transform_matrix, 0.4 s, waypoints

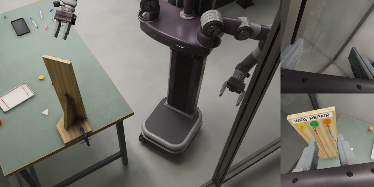R 509 -422 526, 81 20 -55, 24 -97 1, 40. L 158 404 197, 99 11 -7, 12 -95 27, 94. Base. Camera 1260 585 1575, -50 -35 -79, -55 83 -3
right matrix: 0.530 0.239 0.813 0.509 0.136 -0.971 0.197 -0.422 0.837 0.006 -0.547 0.526; gripper: 0.040
left matrix: 0.037 0.121 0.992 0.158 0.279 -0.954 0.106 0.404 0.960 0.273 -0.069 0.197; gripper: 0.094
base: 0.000 0.000 0.000

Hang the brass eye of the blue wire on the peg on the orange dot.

right matrix: 0.533 0.243 0.811 0.511 0.136 -0.970 0.201 -0.423 0.835 0.003 -0.550 0.526
left matrix: 0.039 0.121 0.992 0.160 0.278 -0.955 0.106 0.404 0.960 0.271 -0.070 0.197
